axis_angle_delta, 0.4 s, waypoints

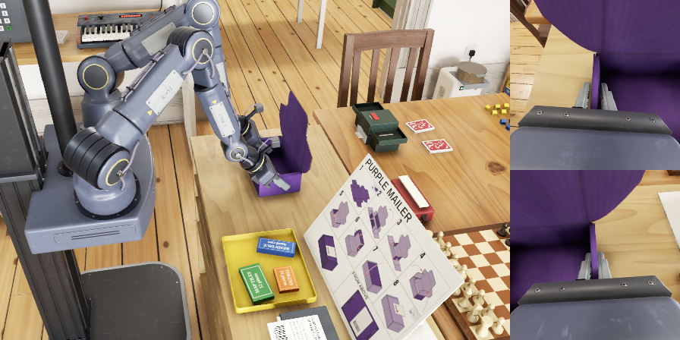R 556 -27 795, 70 0 -72, 4 -100 3, 10. L 550 175 793, 69 10 -72, 2 -99 -12, 20. Base. Camera 189 -1141 1764, 19 76 -62, 98 -21 3

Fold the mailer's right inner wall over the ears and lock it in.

right position: 0.0 0.0 -1.2; rotation: -0.96 -0.28 0.00 3.3; gripper: 2.6
left position: 0.0 0.0 -0.6; rotation: 0.03 -0.99 0.11 1.2
base: 0.0 0.0 0.0
